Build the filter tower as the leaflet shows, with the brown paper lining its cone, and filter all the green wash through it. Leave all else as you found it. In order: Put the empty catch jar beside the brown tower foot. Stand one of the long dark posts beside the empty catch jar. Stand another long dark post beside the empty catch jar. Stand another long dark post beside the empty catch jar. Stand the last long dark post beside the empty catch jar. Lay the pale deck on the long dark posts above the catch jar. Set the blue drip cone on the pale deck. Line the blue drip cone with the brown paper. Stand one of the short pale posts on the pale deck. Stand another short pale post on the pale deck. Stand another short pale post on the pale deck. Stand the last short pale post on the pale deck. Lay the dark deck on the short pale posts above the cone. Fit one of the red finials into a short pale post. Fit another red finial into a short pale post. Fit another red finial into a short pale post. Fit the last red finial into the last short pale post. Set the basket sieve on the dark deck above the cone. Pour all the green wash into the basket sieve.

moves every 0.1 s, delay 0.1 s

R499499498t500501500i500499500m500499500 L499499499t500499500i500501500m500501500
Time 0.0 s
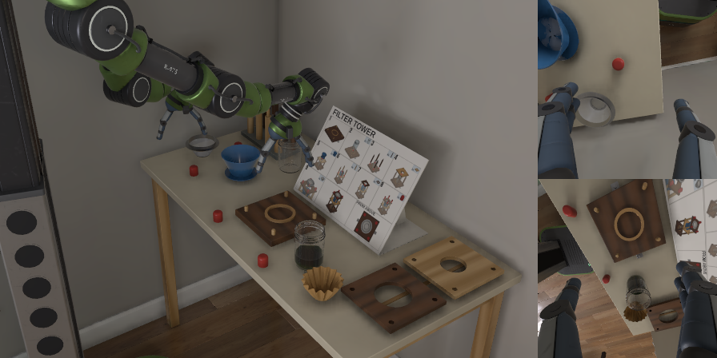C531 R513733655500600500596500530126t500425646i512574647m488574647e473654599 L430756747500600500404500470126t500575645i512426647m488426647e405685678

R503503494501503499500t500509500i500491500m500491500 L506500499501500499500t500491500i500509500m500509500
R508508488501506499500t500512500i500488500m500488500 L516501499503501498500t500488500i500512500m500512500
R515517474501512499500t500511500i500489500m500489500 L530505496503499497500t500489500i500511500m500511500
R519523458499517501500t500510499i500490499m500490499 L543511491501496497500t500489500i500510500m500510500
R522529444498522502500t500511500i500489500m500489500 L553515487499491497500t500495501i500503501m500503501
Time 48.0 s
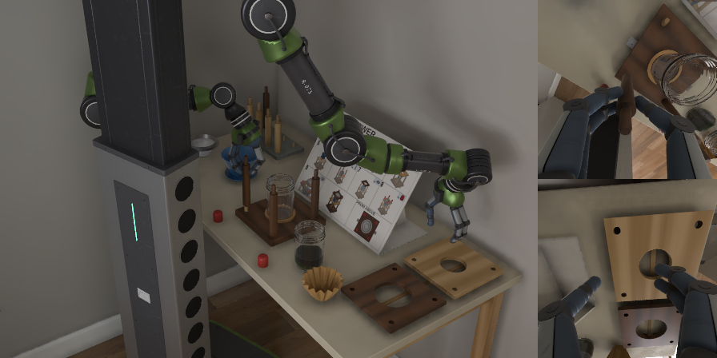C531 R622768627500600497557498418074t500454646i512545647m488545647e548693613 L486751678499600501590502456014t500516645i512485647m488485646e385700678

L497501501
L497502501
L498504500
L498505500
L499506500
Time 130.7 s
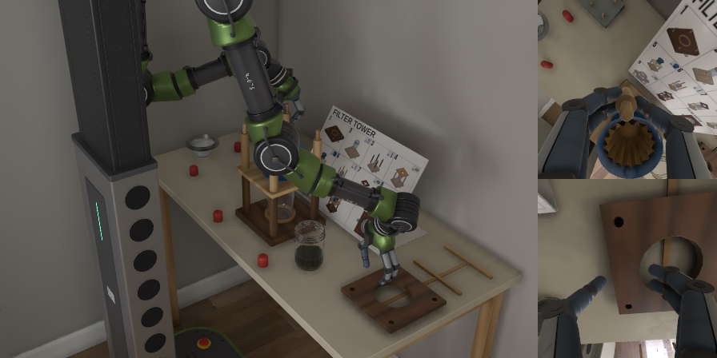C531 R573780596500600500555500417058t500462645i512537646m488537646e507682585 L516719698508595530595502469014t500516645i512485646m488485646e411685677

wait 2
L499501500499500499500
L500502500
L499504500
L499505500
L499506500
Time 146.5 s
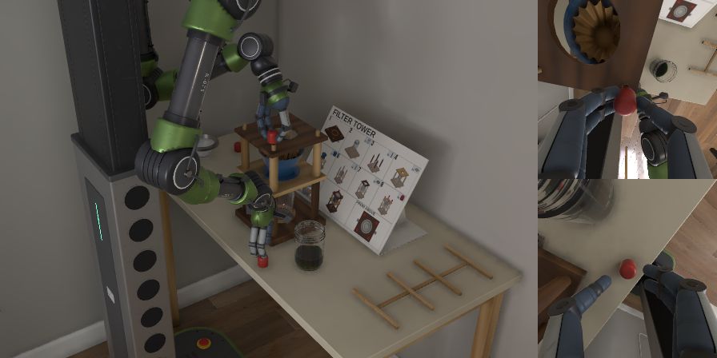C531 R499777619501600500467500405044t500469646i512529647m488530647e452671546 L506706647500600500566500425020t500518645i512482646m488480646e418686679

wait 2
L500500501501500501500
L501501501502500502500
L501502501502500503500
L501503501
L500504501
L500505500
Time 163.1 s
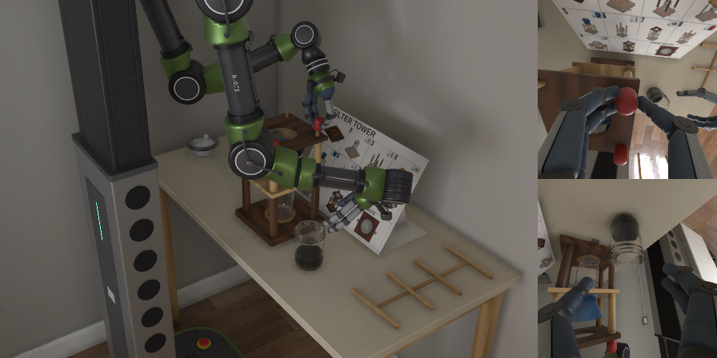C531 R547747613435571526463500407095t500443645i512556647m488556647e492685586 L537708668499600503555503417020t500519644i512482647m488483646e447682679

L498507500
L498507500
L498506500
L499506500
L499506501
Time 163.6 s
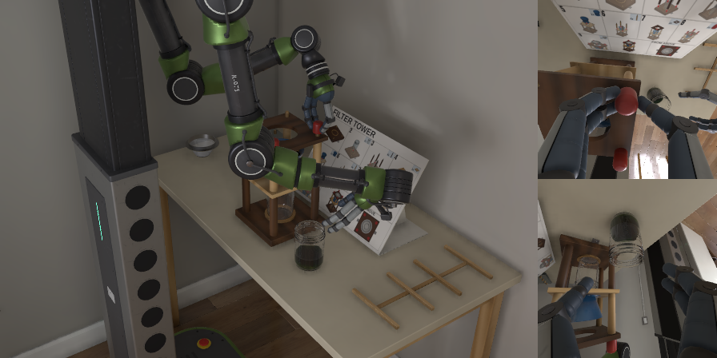C531 R547747613435571526463500407095t500443645i512556647m488556647e492685586 L537711668499600503555503417020t500519645i512482646m488483646e446682679

L499506501
L499506501
L499505500
hold
hold
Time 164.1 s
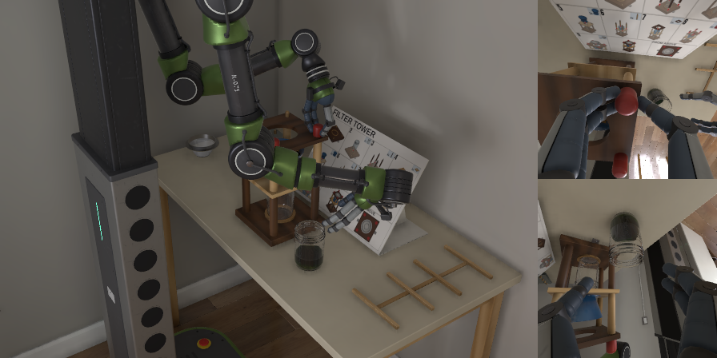C531 R547747613435571526463500407095t500443645i512556647m488556647e493685586 L537713668499600503555503417020t500519644i512482646m488483646e445682679

hold
Lt500489496i500512495m500508497
Lt500496499i500504499m500503499
Lt500501500i500499500m500499500
L499498500t500502500i500498500m500498500
L498490500t500503500i500497500m500497500
L499480500t500504500i500496500m500496500
L498469502500499500500t500507500i500493500m500492500
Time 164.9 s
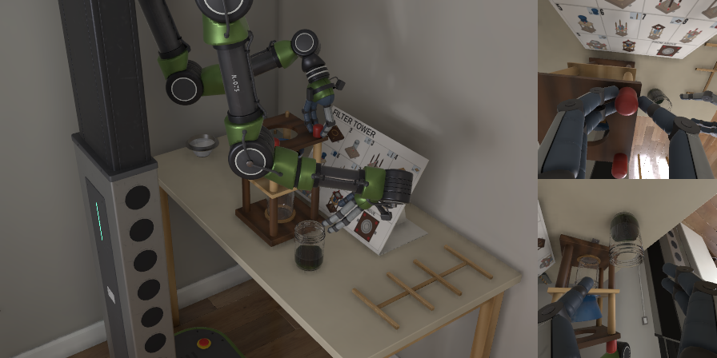C531 R547747613435571526463500407095t500443645i512556647m488556647e493685586 L537713668499600503555503417025t500522645i512480647m488481646e445682679

L498463507500497500500
L496464522500491500500t500503500i500496500
L494469539500485500500t500501501
L492482554500479499500
L490497563500476499500
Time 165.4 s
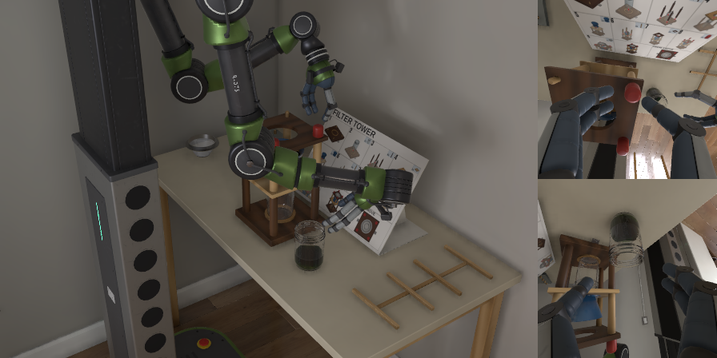C531 R547747613435571526463500407095t500443645i512556647m488556647e493685586 L536700675499600503563503423038t500528645i512473647m488473646e448681681

L489512567500475499500
L488523568500475500500
L487532567500475500500
L485537565500475500500
L481541563501475500500
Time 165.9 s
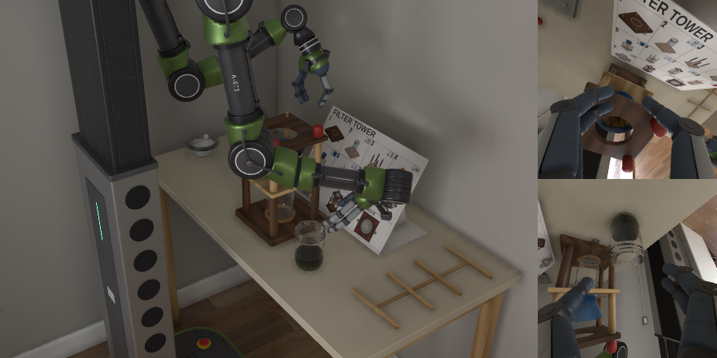C531 R547747613435571526463500407095t500443645i512556647m488556647e492685586 L533706700499600501585502447038t500528646i512473647m488473646e442683685

L478542561501475499500t500503500i500497500m500497501
L473542559501475499500
L470542557501474499500m500497500
L467541555501474500500
L465541552501474500500
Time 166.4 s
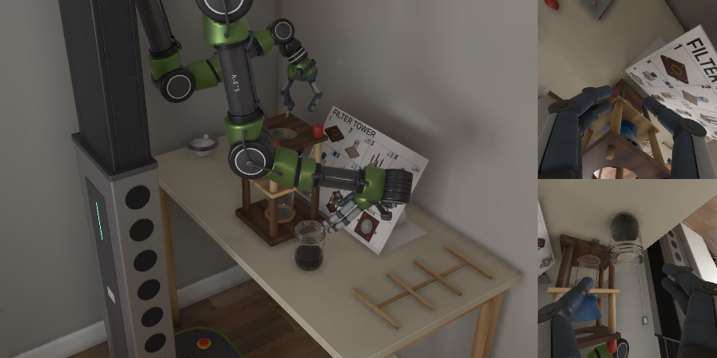C531 R547747613435571526463500407095t500443645i512556647m488556647e492685586 L524722723499600501598501478044t500531646i512470647m488471647e433685686

L463541551501474500500
L461541550501474499500
L460541550501474499500
L459540549501474499500
L459539549501474500500
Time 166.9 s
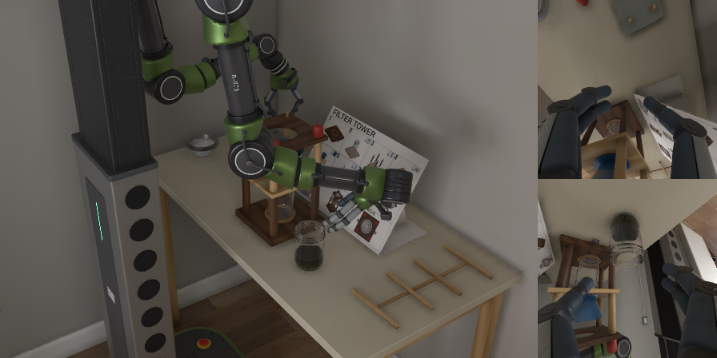C531 R547747613435571526463500407095t500443645i512556647m488556647e492685586 L512736741499600501600501509044t500531646i512470647m488470646e428685685

L458539548500474500500
L458538547500474500500
L457538547501474500500
L456538547501474500500
L456539547501474500500
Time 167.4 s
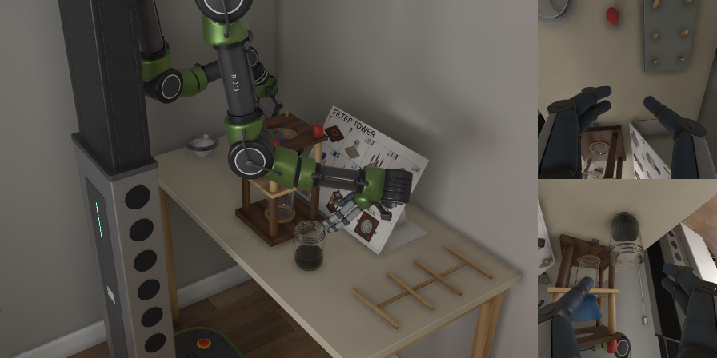C531 R546747613435571526463500407095t500443645i512556647m488556647e493685586 L495753761499600500589501545044t500531646i512470647m488470646e426685687

L456541546501475499500
L458542545501476499500
L462542540501480500500
L468539535501484500500
L477534526501490500500
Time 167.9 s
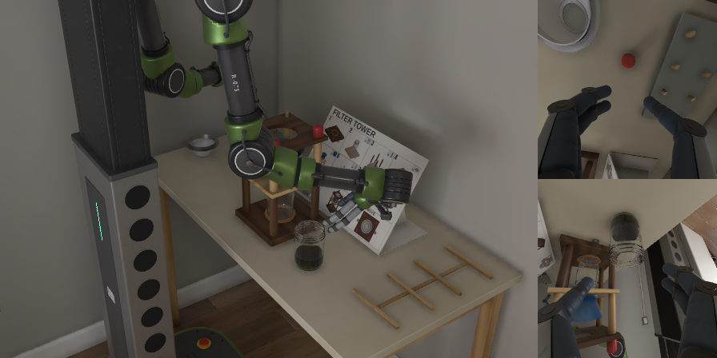C531 R546747613435571526463500407095t500443645i512556647m488556647e493685586 L480769779500600500571500571044t500531646i512470647m488470646e429684696

L484527518
L491517510
L495508505500499500500
hold
hold
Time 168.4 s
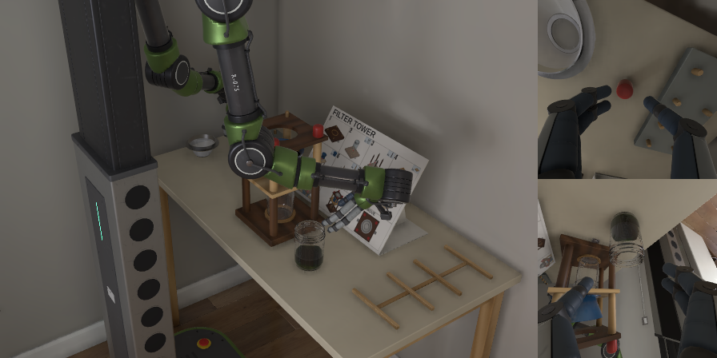C531 R546747613435571526463500407095t500443645i512556647m488556647e492685586 L475777785500600500566500575044t500531646i512470647m488470646e430682701

hold
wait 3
L501499499
hold
hold
hold
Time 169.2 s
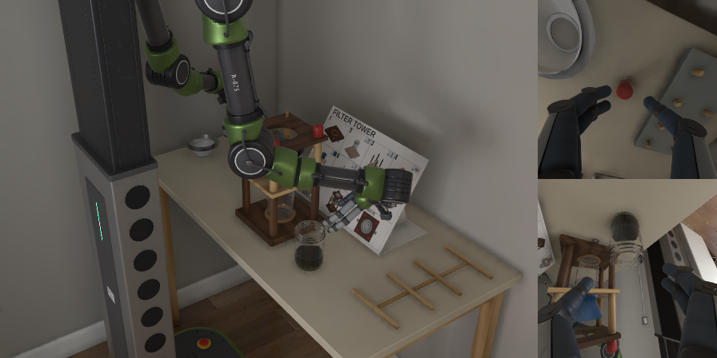C531 R546747613435571526463500407095t500443645i512556647m488556647e493685586 L475777785500600500566500575044t500531646i512470647m488470646e431682702

hold
L499506498
L499513497
L499521497
L500525498t500495500i500504500m500504500
L500525498i500505500
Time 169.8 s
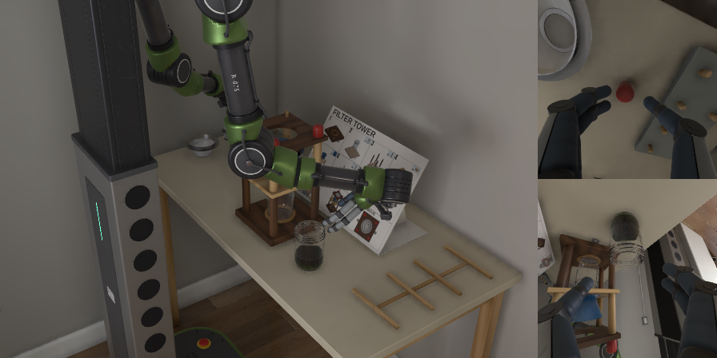C531 R546747613435571526463500407095t500443645i512556647m488556647e493685586 L475781784500600500566500575044t500531646i512470647m488470646e431682703

L500520499501500500500t500494500i500505500m500505500
L499513499t500494500i500505500m500504500
Lt500494500i500505500m500504500
Lt500494500i500505500m500504500
Lt500494500i500505500m500504500
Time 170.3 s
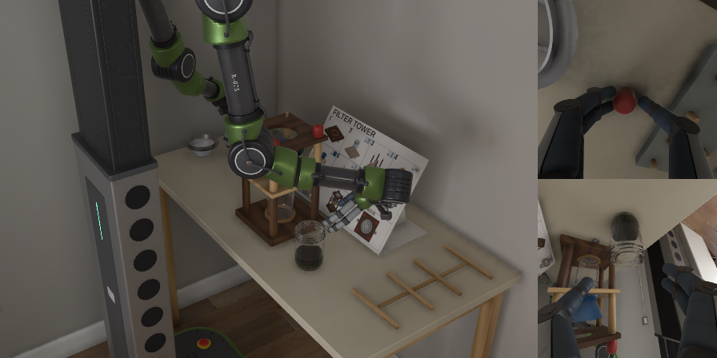C531 R546747613435571526463500407095t500443645i512556647m488556647e492685586 L475788784500600501566499575027t500521646i512478647m488477646e434680708

Lt500494500i500505500m500504500
Lt500499500i500502500m500504500
Lt500496498i500503499m500502499
L499498499t500489496i500508497m500507498
L500490499t500483492i500512495m500511496
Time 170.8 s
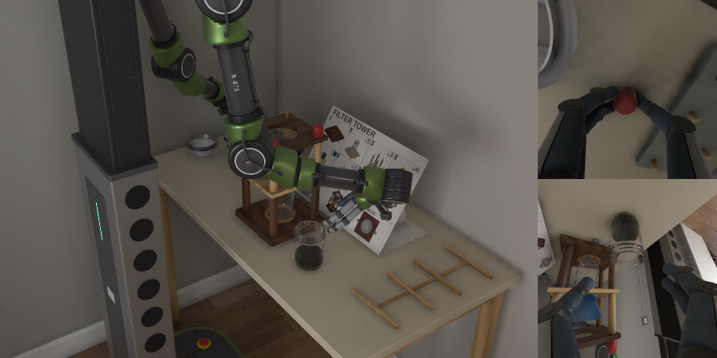C531 R546747613435571526463500407095t500443645i512556647m488556647e492685586 L475788784500600501566499575022t500519646i512480647m488479646e434680708

L500479497t500483493i500513495m500513496
L503464491500503500500i500514495m500513496
L507451484500506500500i500515495
L511444473500510501500
L515441466500513501500
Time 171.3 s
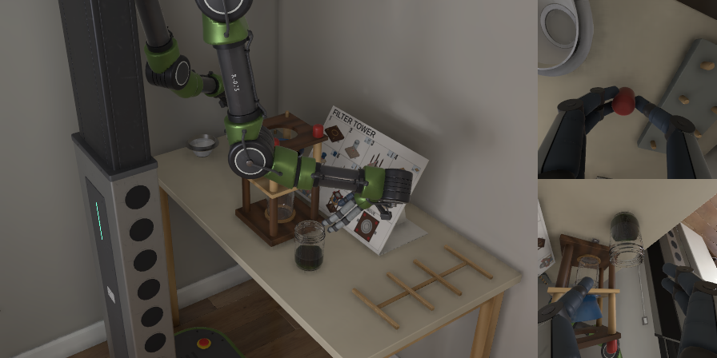C531 R546746613435571526463500407095t500443645i512556647m488556647e492685586 L477777782500600501569499573019t500516644i512480646m488479646e431683701

L518441459500516500500
L521442456499517500500
L522444453499519500500
L523446452499519500500
L523447451499519500500
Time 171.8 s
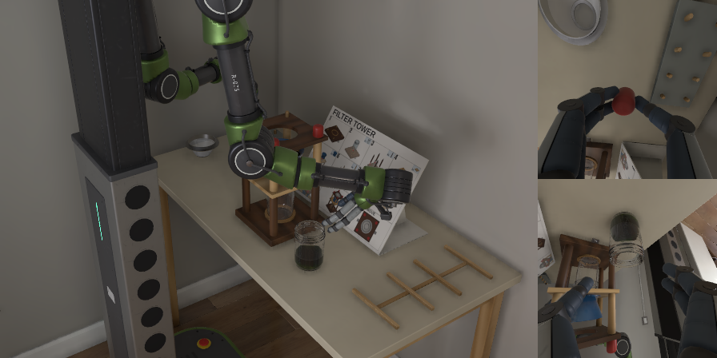C531 R546747613435571526463500407095t500443645i512556647m488556647e493685586 L484756766499600501582500557019t500516644i512481646m488479646e424686685

L523448451499519500500
L523448451499519500500
L524448451499519500500
L524448450499519500500
L524448450499519499500
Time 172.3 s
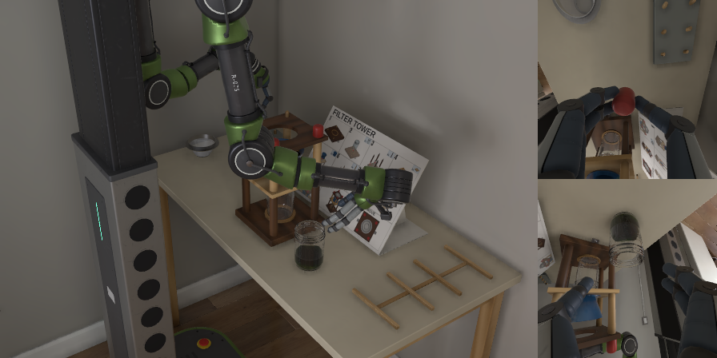C531 R546747613435571526463500407095t500443645i512556647m488556647e493685586 L493736748499600501594500535019t500516644i512481646m488479646e419686678

L523449450499520500500
L523449450499520500500
L524449450499520500500
L524450450499520500500
L525451449499521500500
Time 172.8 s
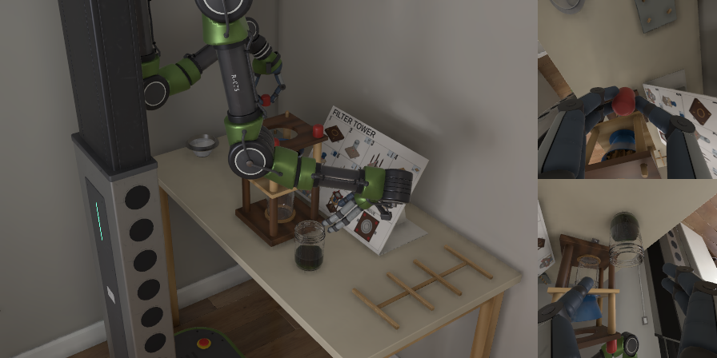C531 R546747613435571526463500407095t500443645i512556647m488556647e493685586 L503714727499600501600501508019t500516644i512481646m488479646e419686678

L525453447499521500500t500486495m500514495
L526460446499522500500
L526471445499522500500
L524489449499521500500
L521506456499518500500
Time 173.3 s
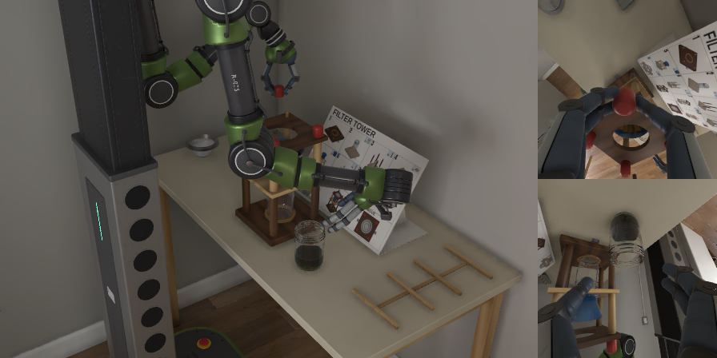C531 R547747613435571526463500407095t500443645i512556647m488556647e493685586 L512701709499600501598501482019t500516645i512481646m488480646e425686681

L514517469499513499500
L507521482
L502516491
hold
L499504499500501500500
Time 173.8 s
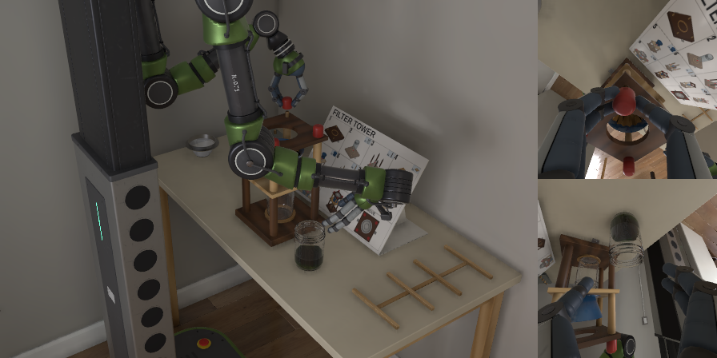C531 R547747613435571526463500407095t500443645i512556647m488556647e493685586 L517706699500600500595500469019t500517645i512481646m488480646e425686680

hold
hold
L499499500
hold
L499499500500500501500
L499499501499500503500
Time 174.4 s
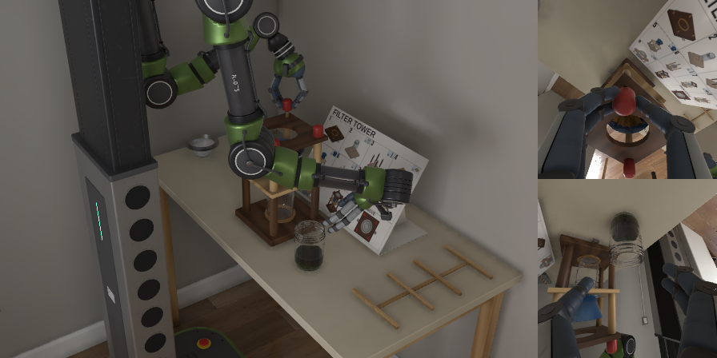C531 R547747613435571526463500407095t500443645i512556647m488556647e493685586 L517707699499600500595501468019t500517645i512481646m488480646e425686680

L500500501499500504500
L500500501499500504500
L499502501
L499504500
L498505500
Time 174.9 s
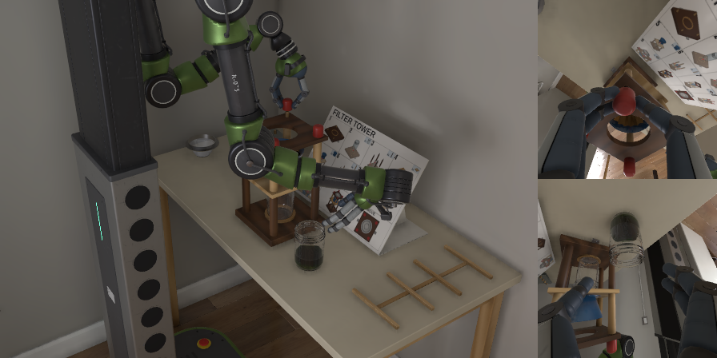C531 R547747613435571526463500407095t500443645i512556647m488556647e493685586 L517707699495600499595504468019t500517645i512481646m488480646e428686681

L498506500
L499506500
L499507500
L499507500
L499507500
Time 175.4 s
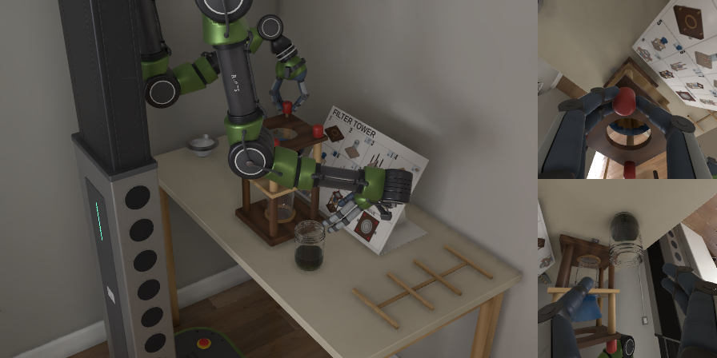C531 R546747613435571526463500407095t500443645i512556647m488556647e493685586 L517710699495600499595504468019t500517645i512481646m488480646e427686681

L499506500
L498506500
L498506500
L498506500
L499504500
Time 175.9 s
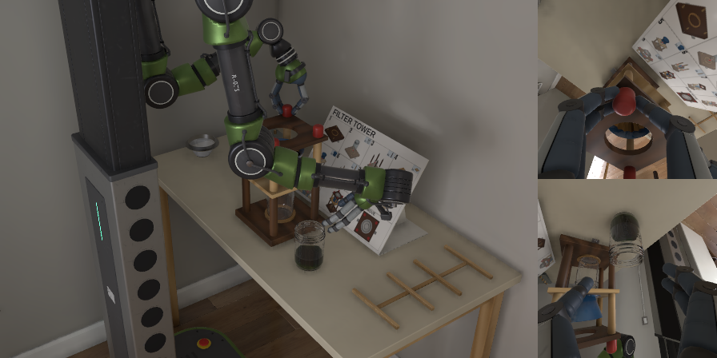C531 R547747613435571526463500407095t500443645i512556647m488556647e493685586 L517712699495600499595504468019t500517645i512481646m488480646e426686680

hold
L499501500
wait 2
Lt500493498i500508498m500507498
L499500500t500500501i500501500m500501500
Lt500502500i500498500m500498500
L499499499t500503500i500497500m500497500
L499491499t500503499i500496500m500496500
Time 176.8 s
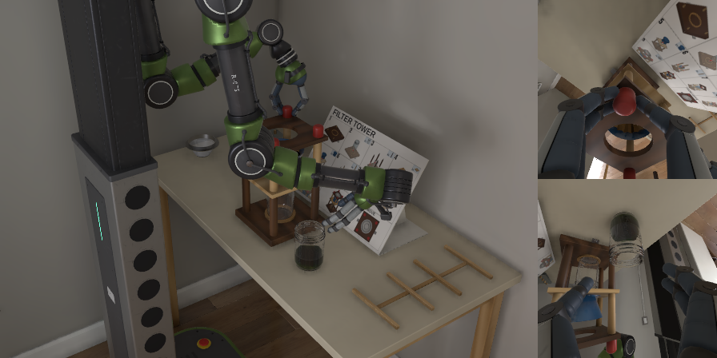C531 R546747613435571526463500407095t500443645i512556647m488556647e493685586 L517713699495600499595504468023t500519645i512480647m488478646e426686680

L499480500t500508500i500493500m500493500
L498469503500499500500t500508500
L494464508500498500500i500497500m500498500
L482467520500495500500i500499500
L470475533501493499500
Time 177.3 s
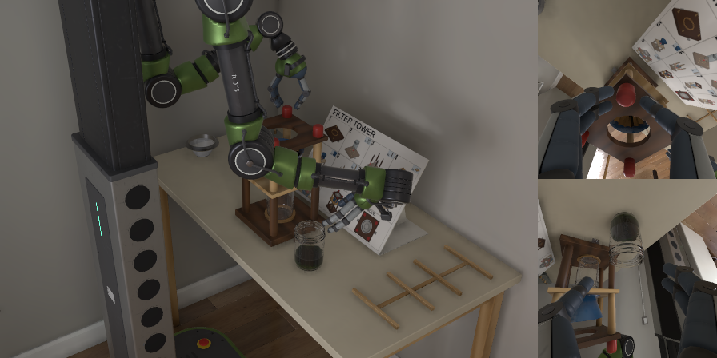C531 R547747613435571526463500407095t500443645i512556647m488556647e493685586 L517705700495600499595504469038t500527645i512473647m488472646e429685681

L458493544501491499500
L452510549501490499500
L450526550500490499500
L451536549500490500500
L452542548501490500500
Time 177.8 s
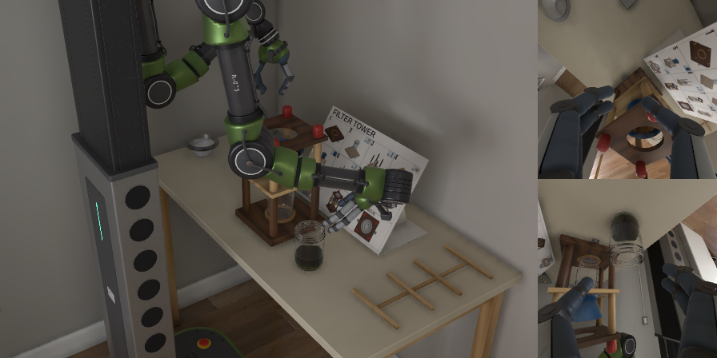C531 R546747613435571526463500407095t500443645i512556647m488556647e493685586 L501705717497600499598503480038t500528645i512473647m488473646e419686678

L453545547501490500500t500505500i500495500m500495500
L454546546501490500500t500513500i500487500m500487500
L455547545501490499500t500521500i500479500m500479500
L455548545501490499500t500526500i500474500m500474500
L454548545501490499500t500527500i500472500m500473500
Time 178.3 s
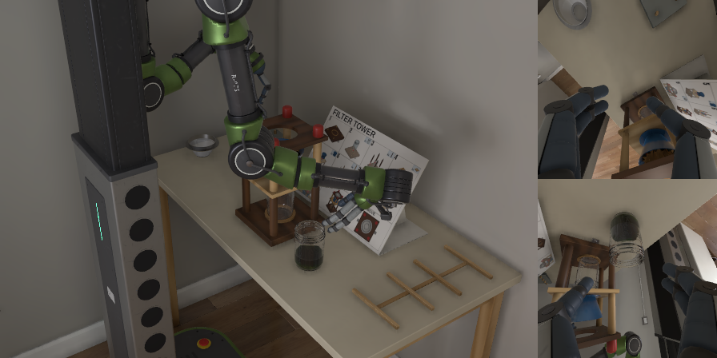C531 R547747613435571526463500407095t500443645i512556647m488556647e493685586 L486720733497600499600503492059t500539645i512463647m488463646e415686673

L454548545501490500500t500528500i500472500m500472500
L455548545501490500500t500519500
L455548545501490500500t500511499i500489499m500488499
L455548544501490500500m500496500
L455549544502491500500
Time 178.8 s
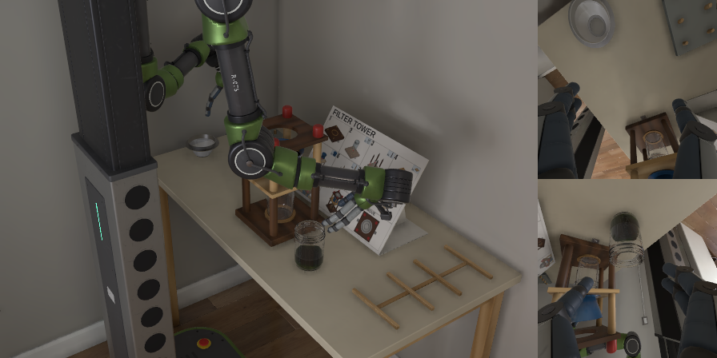C531 R546747613435571526463500407095t500443645i512556647m488556647e493685586 L469739751499600498600502505126t500574646i512427647m488427647e417686672

L455549544502491500500t500501500
L456550544501491499500
L457550543501492499500
L462548538501493499500
L467545532501494500500
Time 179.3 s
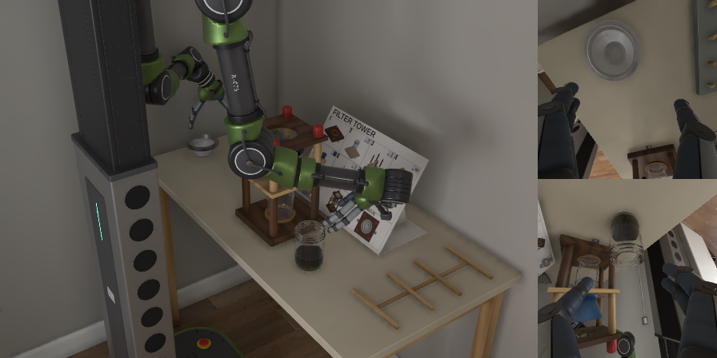C531 R546747613435571526463500407095t500443645i512556647m488556647e493685586 L453758768500600499599500517126t500575645i512426647m488426647e420686682

L475537524
L482529517
L489518509
hold
hold
